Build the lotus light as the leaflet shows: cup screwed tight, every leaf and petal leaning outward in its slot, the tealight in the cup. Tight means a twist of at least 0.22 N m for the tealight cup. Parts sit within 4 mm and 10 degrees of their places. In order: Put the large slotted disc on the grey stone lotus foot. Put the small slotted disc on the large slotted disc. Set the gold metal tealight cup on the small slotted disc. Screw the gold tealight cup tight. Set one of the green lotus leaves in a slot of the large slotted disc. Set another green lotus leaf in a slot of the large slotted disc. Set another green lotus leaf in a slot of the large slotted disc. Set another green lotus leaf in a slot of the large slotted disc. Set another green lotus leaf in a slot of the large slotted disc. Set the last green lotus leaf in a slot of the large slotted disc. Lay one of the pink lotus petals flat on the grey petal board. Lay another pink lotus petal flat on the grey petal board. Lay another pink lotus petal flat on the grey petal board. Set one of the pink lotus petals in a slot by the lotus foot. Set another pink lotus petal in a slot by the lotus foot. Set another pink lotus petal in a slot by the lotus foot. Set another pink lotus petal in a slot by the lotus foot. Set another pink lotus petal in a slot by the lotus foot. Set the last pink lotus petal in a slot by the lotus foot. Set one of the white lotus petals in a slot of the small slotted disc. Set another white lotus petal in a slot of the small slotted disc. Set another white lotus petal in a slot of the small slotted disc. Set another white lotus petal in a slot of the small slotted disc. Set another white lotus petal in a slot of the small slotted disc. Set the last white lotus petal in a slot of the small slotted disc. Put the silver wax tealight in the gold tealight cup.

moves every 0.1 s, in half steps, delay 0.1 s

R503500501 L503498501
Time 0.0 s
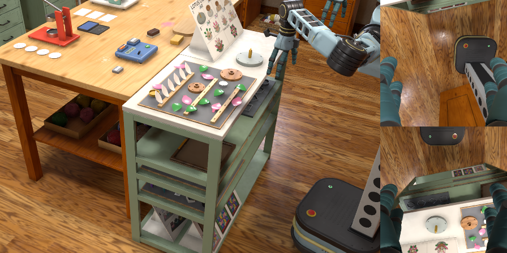C536 R652677689500600500439500421111t519434631i519566631m481566631r481434631e687649751 L592700626500600500561500579112t519566631i519434631m481434631r481566631e623654557

R493500512500506500500e509490505 L501496502
R476500529500514500500e517482507 L497494504500498500500
R458500551500528500500e524484513 L492488511500496500500e478512510
R442500568500544500500e520492515 L484482517500492500500e475504517
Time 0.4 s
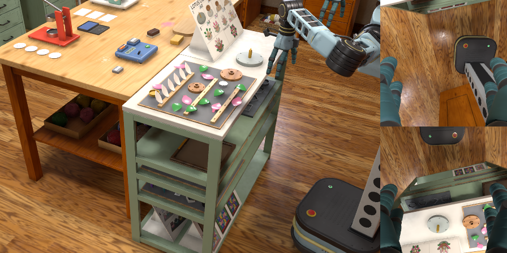C536 R649677692500600500434500425111t519434631i519566631m481566631r481434631e689648752 L591699627500600500560500580112t519566631i519434631m481434631r481566631e622655558

R432500579501558502500e515498513 L475474523500490500500e475486525
R426500586501568502500e511500508 L469468528500488500500e480458532
R424500587501572502500e506496504 L463464533501486502500e486436540
R428500586501574502500e505484497 L461460539501486502500
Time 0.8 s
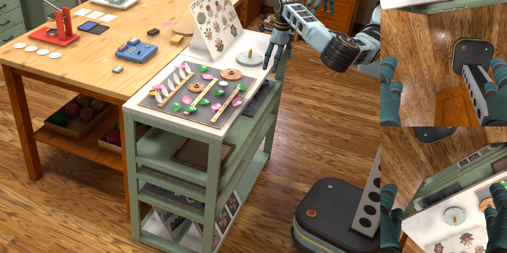C536 R637677706501600499413501452111t519434631i519566631m481566631r481434631e691647754 L586695631501600500555500583112t519566631i519434631m481434631r481566631e618650562

R431500582501570502500e503478492 L458456542501484502500
R435500578502564504500 L458456542501484502500
R441500571502554504500 L457456540501484502500
R448500563504546503500 L458458538503486501500
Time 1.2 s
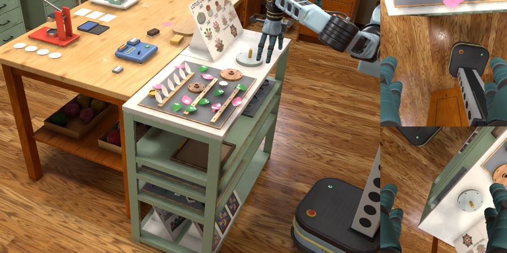C536 R626677718501600499401501486111t519434631i519566631m481566631r481434631e691645753 L579688637501600499547500588112t519566631i519434631m481434631r481566631e617638571

R454500553503534501500 L464462535503488501500
R463500544501526502500 L468466531503488501500
R474500530501516502500 L476472525501490502500
L484480517
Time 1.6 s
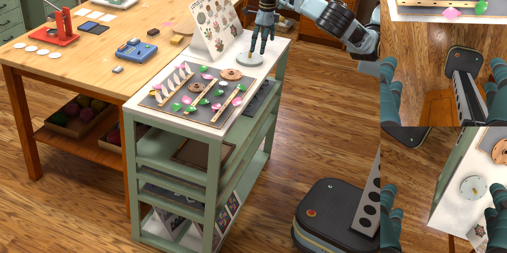C536 R619678726501600499400501503111t519434631i519566631m481566631r481434631e688645750 L573683643501600500541500591112t519566631i519434631m481434631r481566631e615632579

L492486511501496502500
hold
L501496502
hold
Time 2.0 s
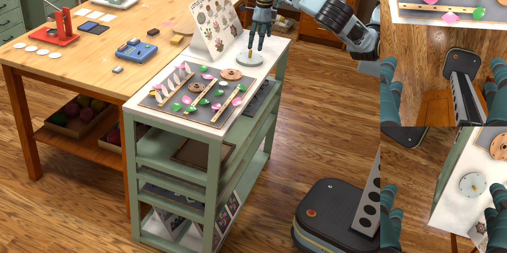C536 R618678727500600500400500504111t519434631i519566631m481566631r481434631e688645750 L572681644501600500540499592112t519566631i519434631m481434631r481566631e615631581

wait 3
L504498500
R507498501 L506496499
hold
hold
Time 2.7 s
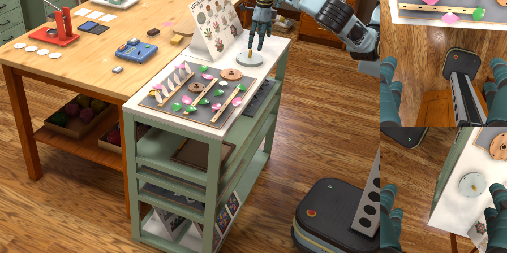C536 R618678727500600500400500504111t519434631i519566631m481566631r481434631e688645750 L572681644500600500540500592112t519566631i519434631m481434631r481566631e615631581

hold
hold
B500500501
B503502508
B509506520
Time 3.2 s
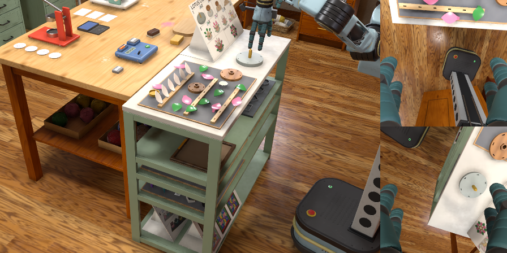C536 R618678727500600500400500504111t519434631i519566631m481566631r481434631e687645750 L572681644500600500539500592112t519566631i519434631m481434631r481566631e615631580

L502500499 B515511534
B520515546
B524518557
B527521567
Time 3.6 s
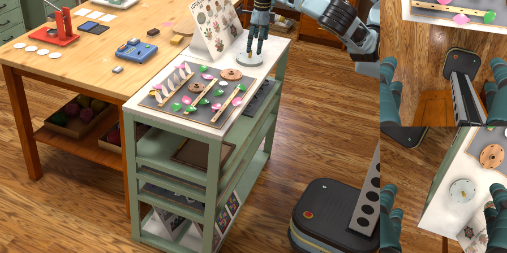C536 R603678717500600500400500493111t519434631i519566631m481566631r481434631e665645746 L565681629500600500529500596112t519566631i519434631m481434631r481566631e615630569

B530524573
B531525577
B532525579
B531525578
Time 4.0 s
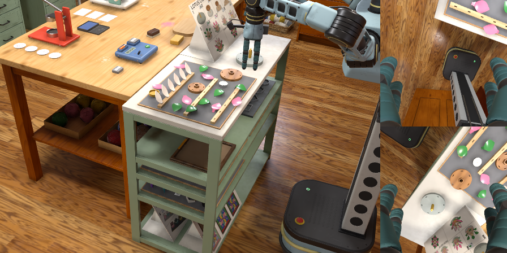C536 R574678691500600500404500472111t519434631i519566631m481566631r481434631e628645733 L556681598500600500509500600112t519566631i519434631m481434631r481566631e619631549

B530524574
B528522567
B525519559
B520515548
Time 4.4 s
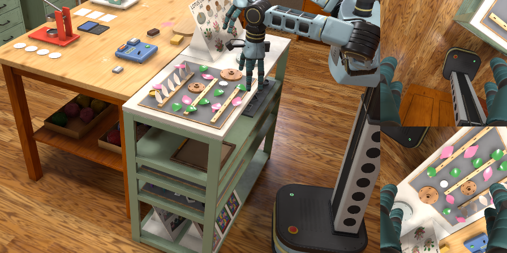C536 R553678661500600500412500453111t519434631i519566631m481566631r481434631e598645715 L554681566500600501488499599112t519566631i519434631m481434631r481566631e625631532

B515511536
B509507523
hold
hold
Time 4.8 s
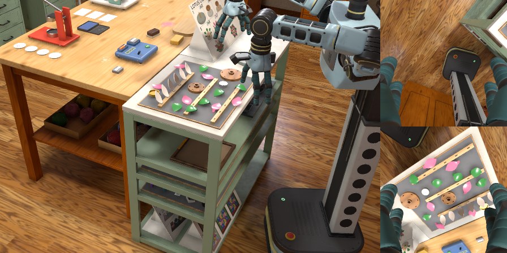C536 R545678646500600500416500445111t519434631i519566631m481566631r481434631e588645707 L556681552500600501479499598112t519566631i519434631m481434631r481566631e629630526

hold
hold
hold
hold
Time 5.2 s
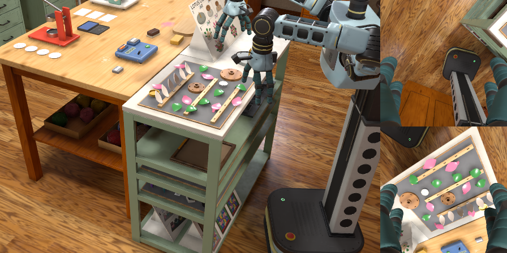C536 R546677647500600500416500445111t519434631i519566631m481566631r481434631e588645706 L556681552500600500479500598112t519566631i519434631m481434631r481566631e628631526

hold
hold
hold
hold
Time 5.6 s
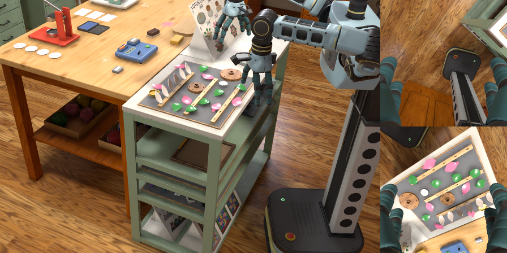C536 R546678647500600500416500445111t519434631i519566631m481566631r481434631e588645706 L556681552500600501479499598112t519566631i519434631m481434631r481566631e628631526

hold
R503502505t500501500i500499500m500499500r500501500
R506518522500502500500t500512500i500488500m500488500r500512500
R511540546498504501500
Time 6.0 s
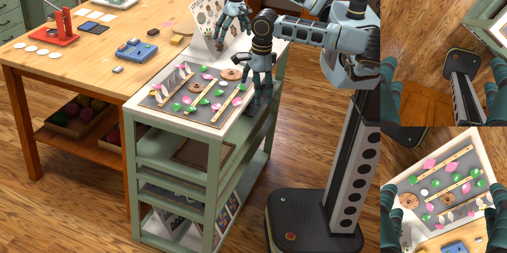C536 R546678647500600500416500445111t519435631i519565631m481565631r481435631e588645707 L556681552500600501479499598112t519566631i519434631m481434631r481566631e628631526

R515566573497508499500t500511500i500489500m500489500r500511500
R518584593497512499500t500510499i500490499m500490499r500510499
R520598608497518499500t500511500i500489500m500489500r500511500
R524606615496520497500t500511500i500489500m500489500r500511500
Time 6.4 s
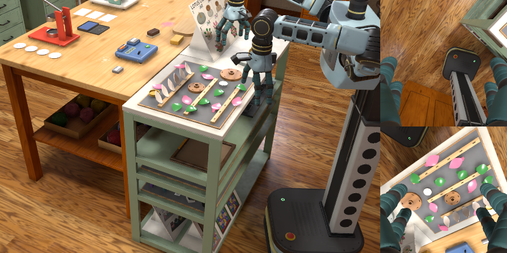C536 R547688658500600499414499449084t519450631i519551631m481551631r481449631e591652722 L556681552500600501479499598112t519566631i519434631m481434631r481566631e628631526

R526612619496524497500t500512500i500489500m500489500r500511500
R526614619496524495500t500512500i500489500m500489500r500511500
R524614619496524497500t500512500i500489500m500489500r500511500e563552594
R524614619496524497500t500512500i500489500m500489500r500511500e571548588
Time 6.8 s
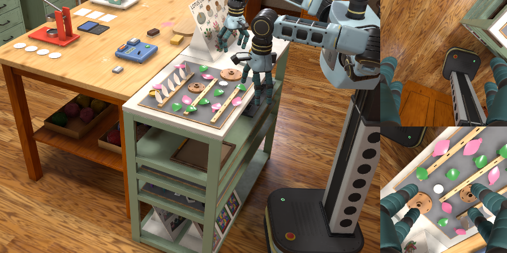C536 R551706677500600497408499461057t519464631i519539631m481539631r481461631e599662740 L556681552500600501479499598112t519566631i519434631m481434631r481566631e628631526

R524612619496524497500t500505500i500488500m500488500r500512500
R524608615496522497500t500505500i500495500m500495500r500505500
R522600607496518497500i500494500m500494500r500506500
R519590595499516498500t500505499i500495499m500495499r500505499
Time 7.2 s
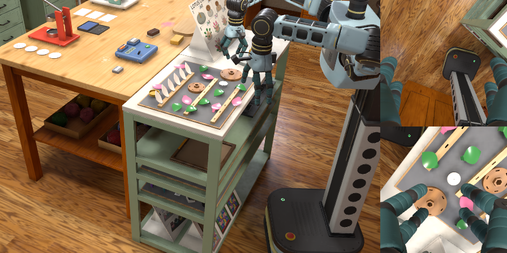C536 R554725695501600494404499473039t519473631i519528632m481528632r481472632e611669752 L556681552500600501479499598112t519566631i519434631m481434631r481566631e628631526

R518580580499512498500t500509498i500487497m500487497r500513497
R515572564t500501500i500499500m500499500r500501500
R511562541500504500500t500498500
R507552523
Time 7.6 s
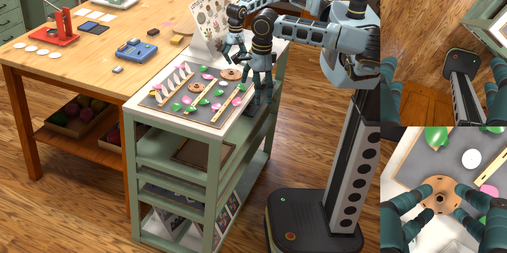C536 R557738708502600493402500479026t519479630i519521630m481521630r481479630e618673756 L556681552500600500479500598112t519566631i519434631m481434631r481566631e628630526

R503534510
Ri500501500m500501500r500499500
R502506499
hold
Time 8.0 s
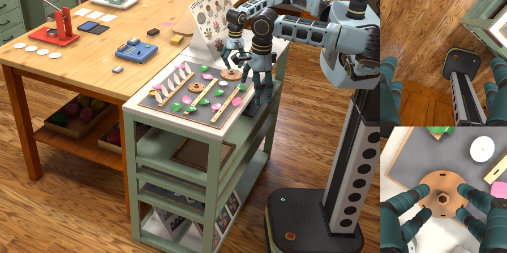C536 R557744710502600493402500480033t519475631i519525631m481525631r481475631e619674756 L556681552500600500479500598112t519566631i519434631m481434631r481566631e628630526

hold
hold
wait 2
R501498497
hold
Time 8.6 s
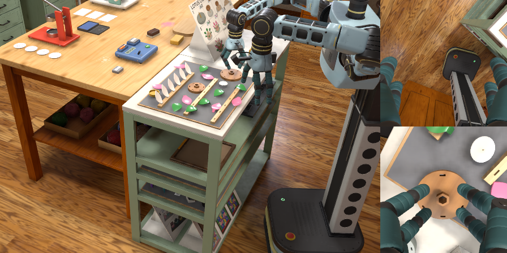C536 R557744710501600493402500480033t519475631i519525631m481525631r481475631e619674756 L556681552500600500479500598112t519566631i519434631m481434631r481566631e628630526

hold
hold
hold
R504516503
R505534502
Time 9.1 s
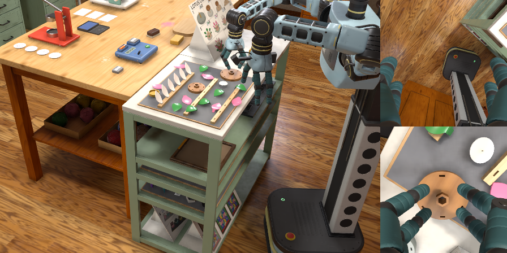C536 R557744710501600493402500480033t519475631i519525631m481525631r481475631e618674756 L556681552500600500479500598112t519566631i519434631m481434631r481566631e628630526

R505548502
R504548503
R503542501
R503532501
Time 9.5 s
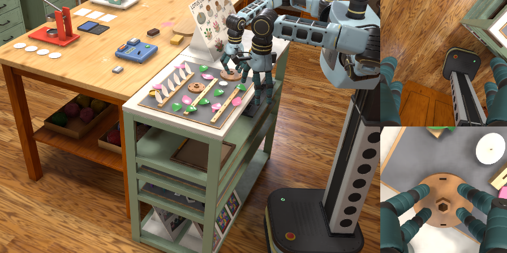C536 R558752710502600493402500480033t519475631i519525631m481525631r481475631e618677756 L556681552500600500479500598112t519566631i519434631m481434631r481566631e628630526

R502520499
hold
R502502499
Rt500504501i500495500m500495500r500505500
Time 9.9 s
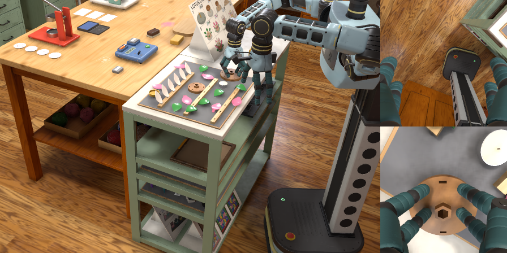C536 R558754710502600493402500480033t519475631i519525631m481525631r481475631e617678755 L556681552500600500479500598112t519566631i519434631m481434631r481566631e628630526

hold
Rt500504500i500495500m500495500r500505500
Rt500506500i500495500m500495500r500505500
Rt500502499i500498499m500498499r500502499
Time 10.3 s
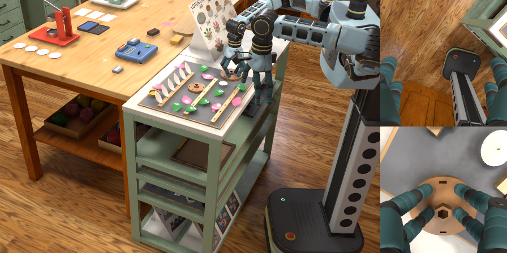C536 R558754710501600493402500480023t519480631i519520631m481520631r481480631e617678755 L556681552500600500479500598112t519566631i519434631m481434631r481566631e628630526

Rt500505499i500493498m500493498r500507498
Rt500507498i500489496m500489496r500512496
Rt500508497i500487495m500486495r500514495
hold
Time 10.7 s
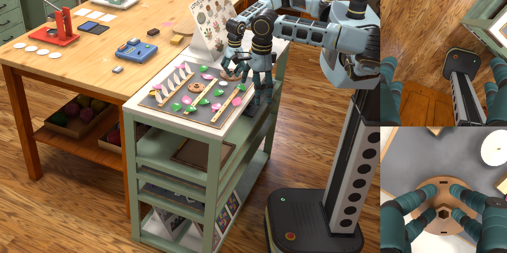C536 R558754710502600493402500480007t519487629i519510628m481517630r481483631e617678755 L556681552500600500479500598112t519566631i519434631m481434631r481566631e628630526

Ri500495498r500513495
hold
hold
R503494501
R503488501500502500500
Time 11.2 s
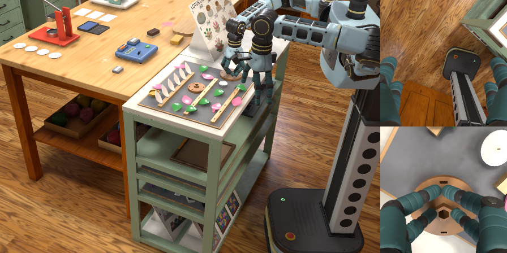C536 R558754710502600493402500480000t519490628i519506626m481517630r481483630e617678755 L556681552500600500479500598112t519566631i519434631m481434631r481566631e628630526

R503482501
R503476501
R503470501
R503464501e501484502
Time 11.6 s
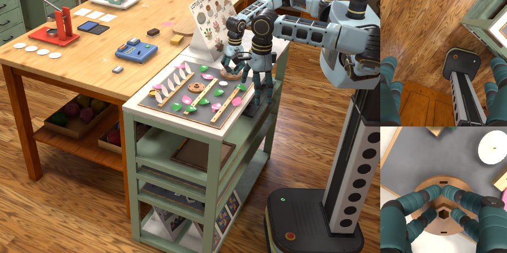C536 R558751710501600493402500480000t519490628i519506626m481517630r481483630e618677756 L556681552500600500479500598112t519566631i519434631m481434631r481566631e628630526

R503464501
R502470499
R502480499
hold
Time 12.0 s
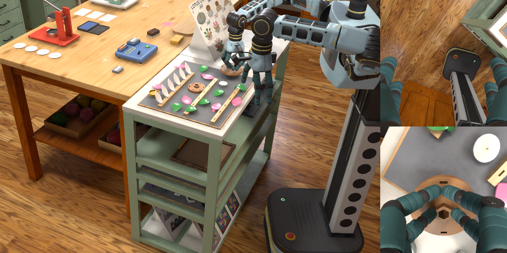C536 R558746710501600493402500480000t519490628i519506626m481517630r481483630e619674756 L556681552500600500479500598112t519566631i519434631m481434631r481566631e628630526

hold
hold
hold
R506472508501502502500
R510446517501508502500
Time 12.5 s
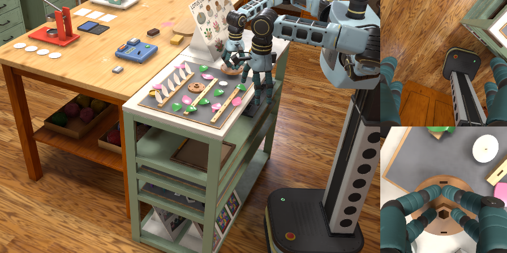C536 R558745710501600493402500481000t519490628i519506626m481517630r481483630e619674757 L556681552500600500479500598112t519566631i519434631m481434631r481566631e628630526

R518424533501524502500
R529418551502540499500
R538428570502556499500
R546446587502566499500
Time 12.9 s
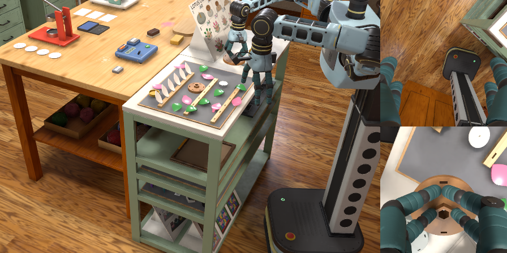C536 R561733717499600494400499498000t519490628i519506626m481517630r481483630e627671760 L556681552500600500479500598112t519566631i519434631m481434631r481566631e628630526

R548468597502574499500
R552484599499576498500
R553494601499576498500
R552498599500572500500
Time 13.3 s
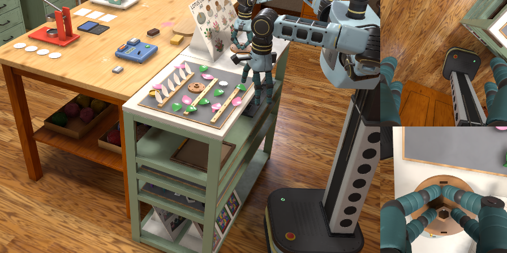C536 R569729733497600494408500539000t519490628i519506626m481517630r481483630e642671764 L556681552500600500479500598112t519566631i519434631m481434631r481566631e628630526

R549504594502564499500
R547508588502556499500
R540516579500542500500
R535524568500530500500e545506496
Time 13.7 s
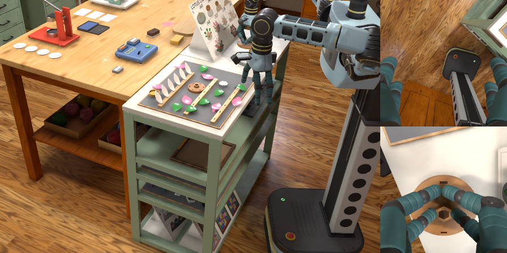C536 R577730747495600495425500567000t519490628i519506626m481517630r481483630e654672764 L556681552500600500479500598112t519566631i519434631m481434631r481566631e628630526

R525532548500518500500e529506495
R516536530e514506498
R509528514e504504498
hold
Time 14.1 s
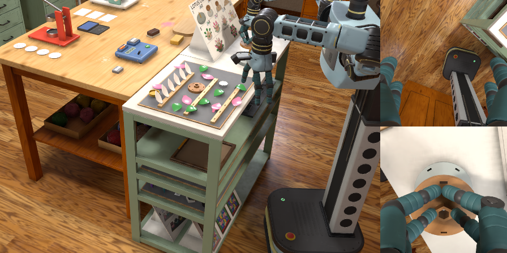C536 R580736754495600495431500572000t519490628i519506626m481517630r481483630e658673764 L556681553500600500479500598112t519566631i519434631m481434631r481566631e628631526

hold
hold
hold
R504502500
R505508502502500499500
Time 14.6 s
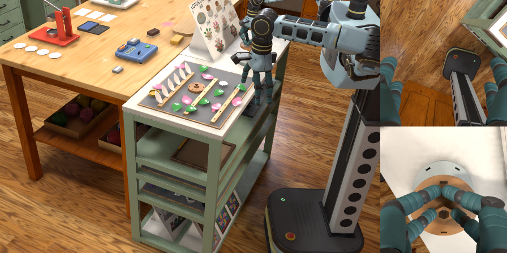C536 R580737754495600495431500572000t519490628i519506626m481517630r481483630e658673764 L556681552500600500479500598112t519566631i519434631m481434631r481566631e628631526

R505512502
R504516500
R504516498
R504516498
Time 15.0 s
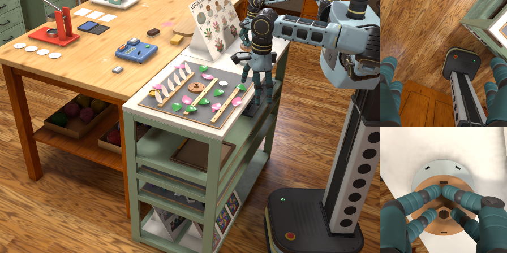C536 R580739754495600496431500572000t519490628i519506626m481517630r481483630e658673764 L556681552500600500479500598112t519566631i519434631m481434631r481566631e628631526

R502514499
R502512499
R502512499
R502512499
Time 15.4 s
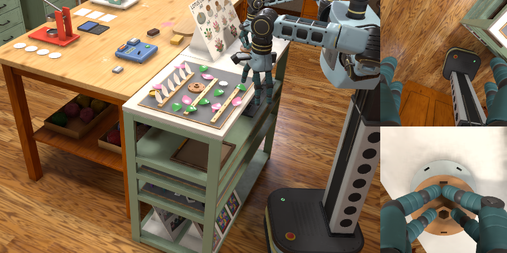C536 R580742754495600496431500572000t519490628i519506626m481517630r481483630e658673764 L556681552500600500479500598112t519566631i519434631m481434631r481566631e628631526

hold
R502504499
hold
hold
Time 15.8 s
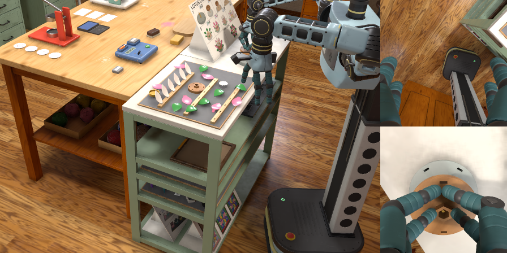C536 R580743754495600496431500572000t519490628i519506626m481517630r481483630e658673764 L556681552500600500479500598112t519566631i519434631m481434631r481566631e628631526

hold
R502512499
R502522499
R502532499
R502532499
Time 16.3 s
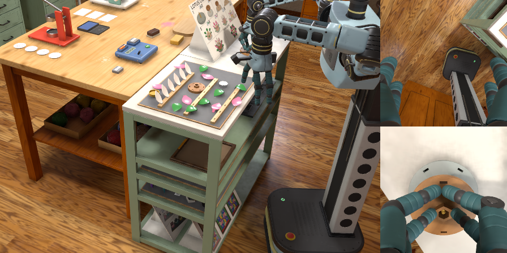C536 R580745754495600496431500572000t519490628i519506626m481517630r481483630e657673764 L556681552500600500479500598112t519566631i519434631m481434631r481566631e628631526

R502528499
R502526499
R503520501
R503518501
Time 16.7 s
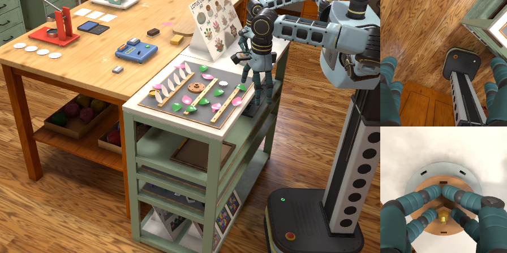C536 R580750754495600496431500572000t519490628i519506626m481517630r481483630e656673764 L556681552500600500479500598112t519566631i519434631m481434631r481566631e628631526

Rt500497501i500504502m500492497r500508497
Rt500491503i500512504m500500499r500500499
Rt500487504i500517505m500506501r500494501
Rm500507501r500494501
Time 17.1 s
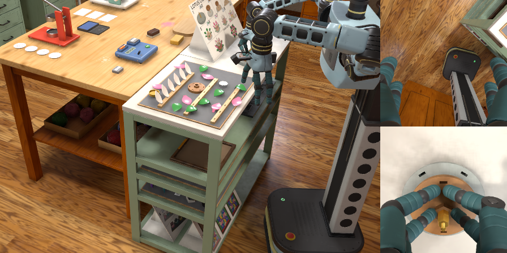C536 R580752754495600496431500572010t519485630i519511628m481518630r481482630e655673764 L556681552500600500479500598112t519566631i519434631m481434631r481566631e628631526

Rt500494501r500494501
Rm500503500r500497500
Ri500502500r500498500
hold
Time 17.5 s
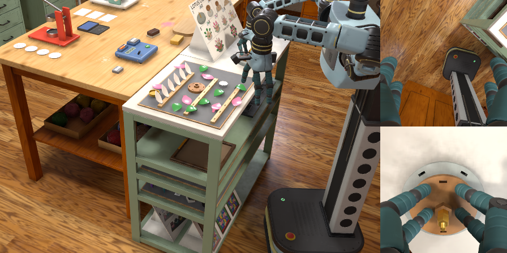C536 R580752754495600496431500572030t519477631i519523631m481524631r481476631e655673764 L556681552500600500479500598112t519566631i519434631m481434631r481566631e628631526

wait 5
R502472499
R498446496
R483430477500502500500r500501500
R461432455500504500500t500498500i500502500m500501500r500499500
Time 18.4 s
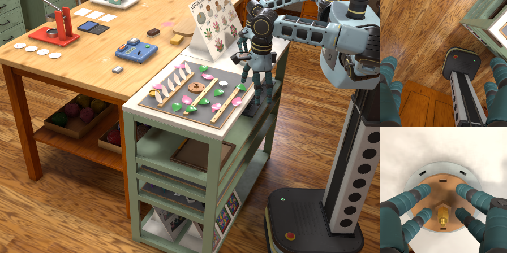C536 R580747754495600496431499572030t519476631i519523631m481524631r481476631e656673764 L556681553500600500479500598112t519566631i519434631m481434631r481566631e628631526

R432452424500506500500
R409472402500510500500t500499500
R397486387500512500500
R392492381500514500500e361494473 Le502500499
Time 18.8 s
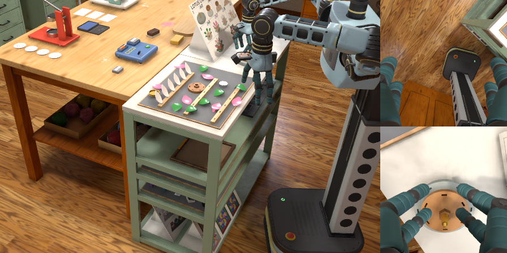C536 R569740743495600496434499575033t519475631i519525631m481525631r481475631e642673764 L556681552500600500479500598112t519566631i519434631m481434631r481566631e628630526

R393494378499516503500
R393494378499516503500
R393494378499518503500
R391494379499518503500
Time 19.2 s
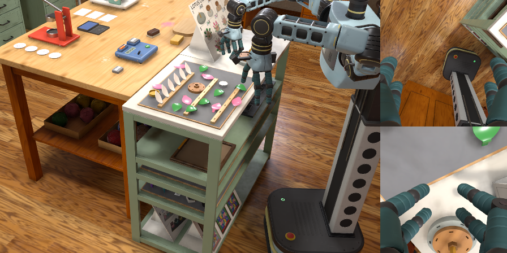C536 R551739724495600497440500580033t519475631i519525631m481525631r481475631e619672757 L556681552500600500479500598112t519566631i519434631m481434631r481566631e628630526

R391496379499518503500
R391496379499516503500
R394496380499516503500
R398496385500514504500
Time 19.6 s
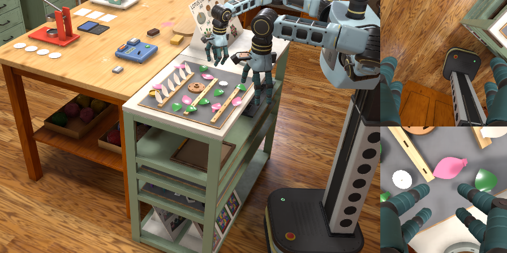C536 R533738705495600497448500586033t519475631i519525631m481525631r481475631e600673741 L556681552500600500479500598112t519566631i519434631m481434631r481566631e628631526

R408496396500512504500
R416496407500510504500
R429500421
R440508435499506503500
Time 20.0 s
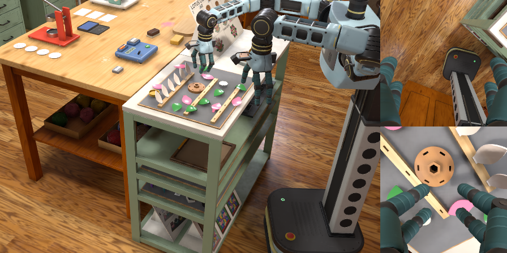C536 R517738688495600497454500589033t519475631i519525631m481525631r481475631e587674722 L556681552500600500479500598112t519566631i519434631m481434631r481566631e628631526

R462522458
R481530478
R493526495500500504500
hold
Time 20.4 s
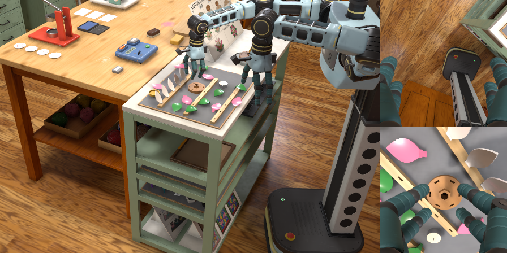C536 R511741681495600497456500590033t519475631i519525631m481525631r481475631e584677712 L556681552500600500479500598112t519566631i519434631m481434631r481566631e629631526

R502506504
hold
hold
hold
